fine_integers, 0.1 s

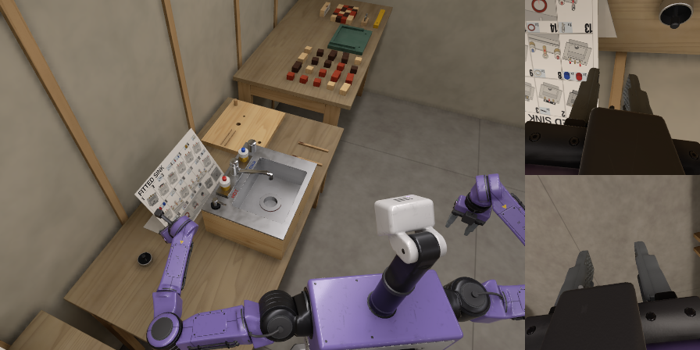R 341 -401 328, 0 0 -100, 59 81 0, 50. L 498 616 191, 50 48 -73, -69 72 0, 31. Base. Camera -231 310 1323, 65 -5 -76, -8 -100 0
34106,-40068,32809,-9760,-29811,-4,4952,49769,61597,19106,-9036,22388,3582,3069,0,0,0

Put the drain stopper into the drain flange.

34105,-40065,32813,-9761,-29816,10,4952,48206,68027,15782,-9285,22187,3786,3069,3,-4,-3
